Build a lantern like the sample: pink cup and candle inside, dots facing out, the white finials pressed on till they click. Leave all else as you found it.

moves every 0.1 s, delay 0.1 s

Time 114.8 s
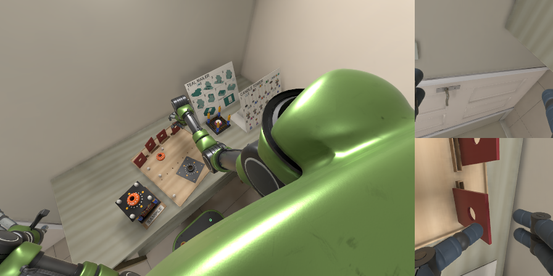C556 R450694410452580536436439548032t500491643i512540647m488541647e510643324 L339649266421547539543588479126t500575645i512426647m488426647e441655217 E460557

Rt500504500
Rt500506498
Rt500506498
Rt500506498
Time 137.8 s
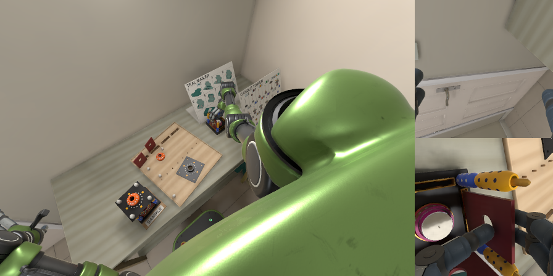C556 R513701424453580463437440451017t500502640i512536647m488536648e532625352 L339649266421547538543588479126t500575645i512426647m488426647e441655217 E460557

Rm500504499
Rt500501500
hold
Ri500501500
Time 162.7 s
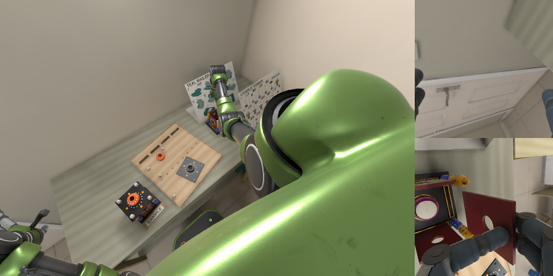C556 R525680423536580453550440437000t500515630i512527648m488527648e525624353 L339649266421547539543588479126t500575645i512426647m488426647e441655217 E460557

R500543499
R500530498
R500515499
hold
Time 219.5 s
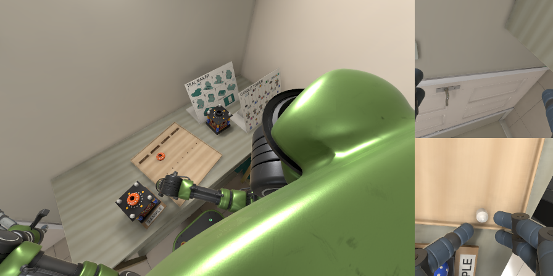C556 R454709303508600496590491457022t500480645i512519647m488519646e549654280 L339649266421547539543588479126t500575645i512426647m488426647e441655218 E460557

R499519500
R500524500
R500520500
R501512500
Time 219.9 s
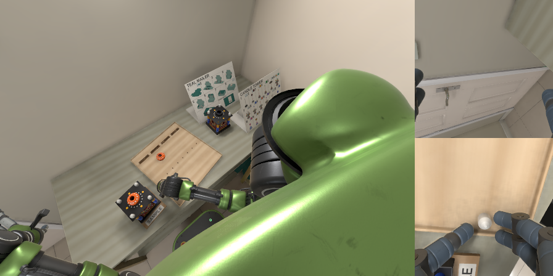C556 R453715304508600496590491458022t500480645i512519647m488519646e549654280 L339649266421547539543588479126t500575645i512426647m488426647e441655218 E460557

hold
R501501499
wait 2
R501500500t500504500i500495500m500496500
R501501500
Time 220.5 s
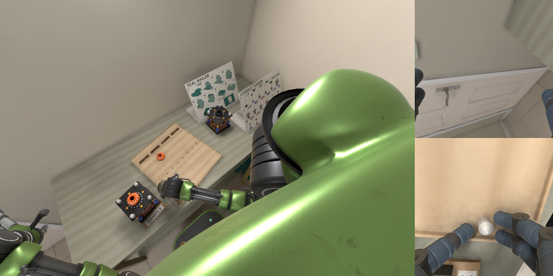C556 R453717303508600496590492458022t500480645i512519647m488519646e549654280 L339649266421547539543588479126t500575645i512426647m488426647e441655218 E460557

Rt500504500i500495500m500496500
Rt500504500i500495500m500495500
Rt500504500i500495500
R500498499t500504500i500495500m500495500
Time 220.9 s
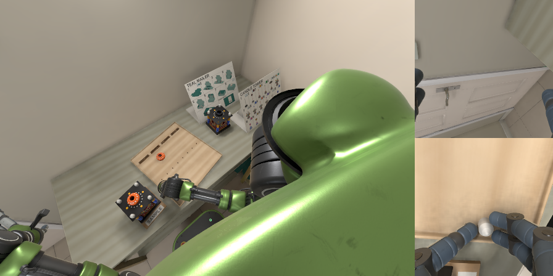C556 R453718304508600496590492458012t500485645i512514647m488515646e549654280 L339649266421547539543588479126t500575645i512426647m488426647e441655218 E460557

R500491500t500499500i500497500m500495500
R501483501500501500500t500501500m500499500
R506477509500504500500t500505498i500497498m500498499
R513474519500507500500t500509497i500495498m500497498
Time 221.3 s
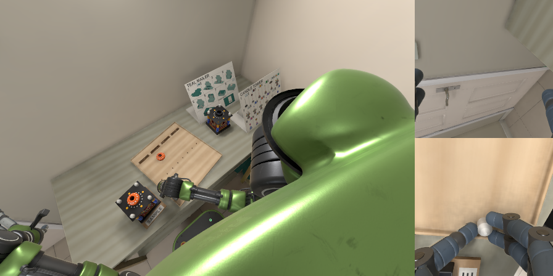C556 R453715304508600496590492458009t500485646i512511647m488511647e549654280 L339649266421547539543588479126t500575645i512426647m488426647e441655218 E460557

R521475532500512499500t500510496i500494497m500495497
R526477542500516499500m500494497
R530480549500519499500i500493497m500493497
R531482552500521499500m500493498
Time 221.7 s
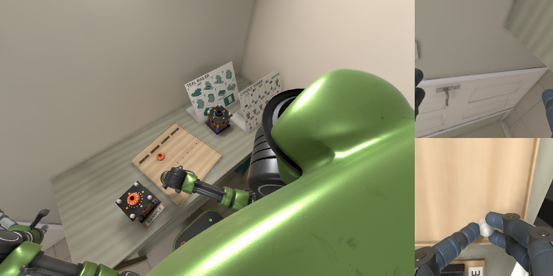C556 R459707313507600495584491447006t500488645i512510646m488512646e551654278 L339649266421547539543588479126t500575645i512426647m488426647e441655218 E460557

R532484552500522499500
R532485552500522499500
R532485552500522499500
R532485553500522498500
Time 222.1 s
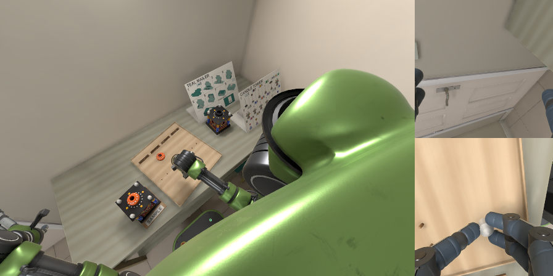C556 R468701329506600492570490429006t500488645i512510646m488512646e548654274 L339649266421547539543588479126t500575645i512426647m488426647e440655217 E460557

R532485554500522498500
R533486554499521499500
R533485554499521499500
R533485554500521499500
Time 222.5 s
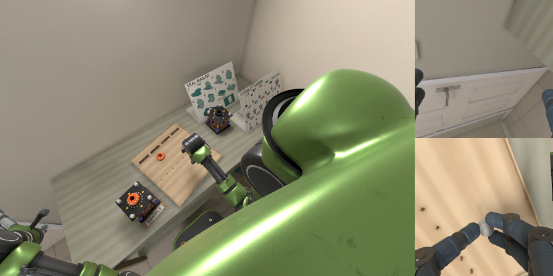C556 R481696350505599489546488412006t500488645i512510646m488512647e541655276 L339649266421547539543588479126t500575645i512426647m488426647e441655217 E460557

R533485554500521499500
R533485554500521499500
R533485554499522499500
R533485553499522499500
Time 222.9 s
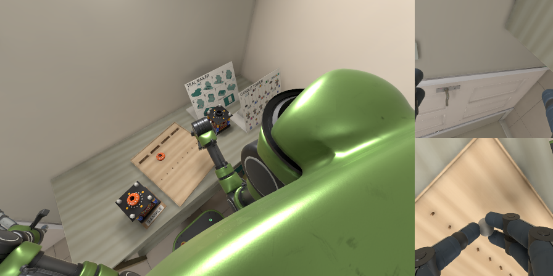C556 R492690369502599487522487403006t500488645i512510646m488512647e534655286 L339649266421547539543588479126t500575645i512426647m488426647e441655217 E460557

R534485553500522499500
R534485553500521499500
R534486553500520499500
R533487552499520500500
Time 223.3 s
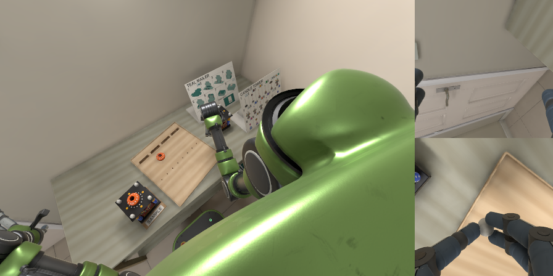C556 R504685388499599486495485401006t500488645i512510646m488512647e529654300 L339649266421547539543588479126t500575645i512426647m488426647e441655217 E460557

R531489549500518500500
R528492544500516500500
R521497533500512499500
R515501522500508499500
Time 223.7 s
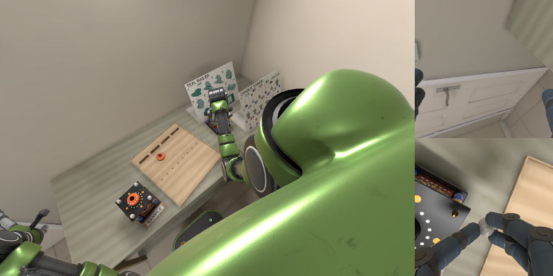C556 R514682404496599485475484404006t500488645i512510646m488512647e528649316 L339649266421547539543588479126t500575645i512426647m488426647e441655217 E460557

R508502511
hold
hold
hold
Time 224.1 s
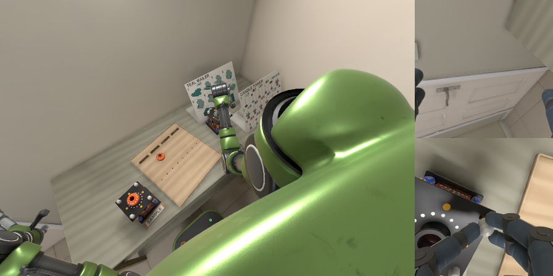C556 R519682412495599485466484407006t500488645i512510646m488512647e529647322 L339649266421547539543588479126t500575645i512426647m488426647e441655217 E460557

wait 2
R499499499
hold
R499499498
hold
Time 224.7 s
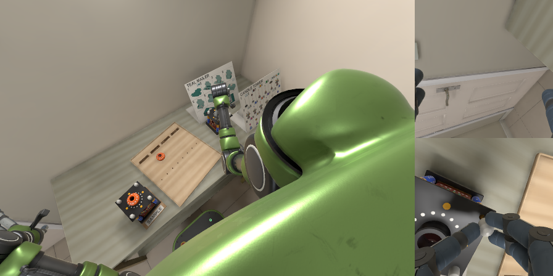C556 R518682412495599485466484407006t500488645i512510646m488512647e529647321 L339649266421547538543588479126t500575645i512426647m488426647e441655217 E460557

hold
hold
R501503500502501499500t500509496i500492497m500491496
R501506501503500498500t500516493i500487495m500486494
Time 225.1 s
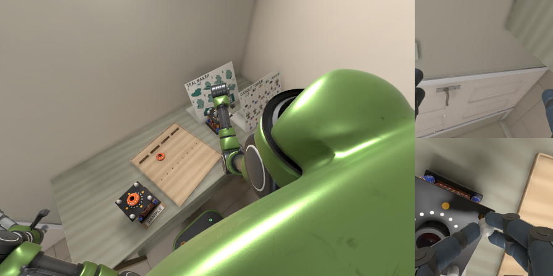C556 R518682412495599485466484407006t500488645i512510646m488512647e528647321 L339649266421547538543588479126t500575645i512426647m488426647e441655217 E460557

R500507500t500520490i500484493m500482492
R500506499i500484493
R500506499m500483492
R500507499
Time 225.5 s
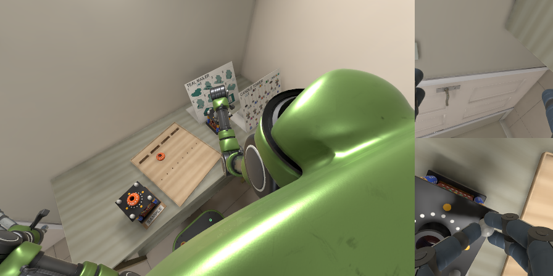C556 R518685412497599487466487407003t500489644i512509646m488511646e528648320 L339649266421547538543588479126t500575645i512426647m488426647e441655217 E460557

R500507499
R500508499
R501509499
R501512499
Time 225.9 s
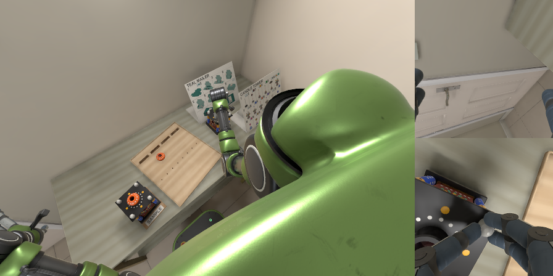C556 R518688412497599488466487407003t500489644i512509646m488511646e528648319 L339649266421547538543588479126t500575645i512426647m488426647e441655217 E460557

R500515499
R500519498
R500518498i500484493m500484493
hold
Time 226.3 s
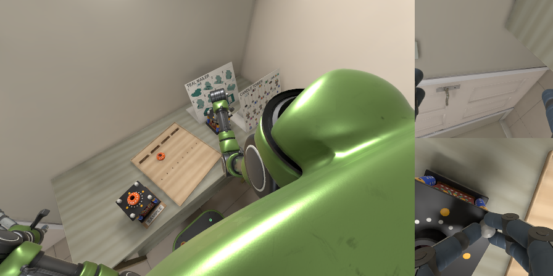C555 R518689414497599489466488407003t500490643i512509646m488511645e528648321 L339649267421547539543588480126t500575645i512426647m488426647e441655219 E460557

R500517498
R500517498
hold
R500515498
R500506498
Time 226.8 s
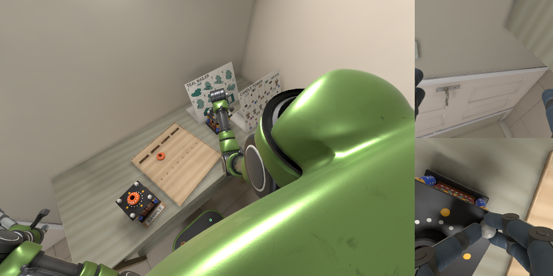C555 R518689414497599489466488407003t500491643i512509646m488512645e528648321 L339649267421547539543588480126t500575645i512426647m488426647e440655219 E460557

R500497498
R500496498
R500496498
hold
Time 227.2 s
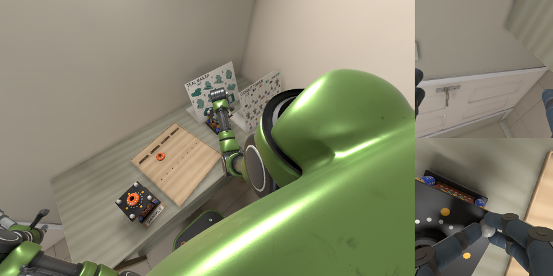C556 R518688412497599487466487407003t500490644i512509646m488512646e528648319 L339649266421547538543588479126t500575645i512426647m488426647e440655217 E460557

R500497498501501500500
hold
hold
Rt500515493i500489495m500488495
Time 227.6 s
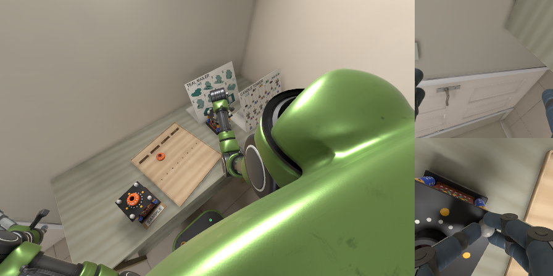C556 R518688412497599488465488407003t500490644i512508646m488511646e528648319 L339649266421547538543588479126t500575645i512426647m488426647e440655217 E460557

R500498499t500505498i500496499m500496499
R500499499t500499500i500501500m500501500
Rt500498500i500502500m500502500
Rt500497500i500503500m500503500
R500498499t500496500i500504500m500504500
R500491499t500493500i500509500m500506500
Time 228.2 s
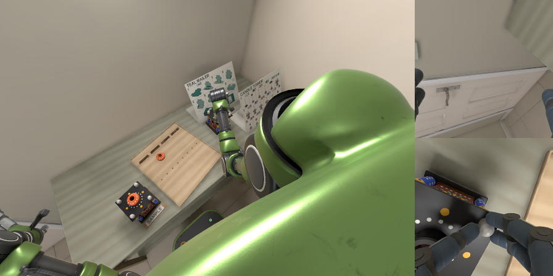C556 R518688412497599488465488407009t500486644i512511647m488514646e528648319 L339649266421547538543588479126t500575645i512426647m488426647e441655217 E460557

R500484499t500495501i500510500m500506500
R500481499i500506500m500503500
R500483499i500502500
R500489498
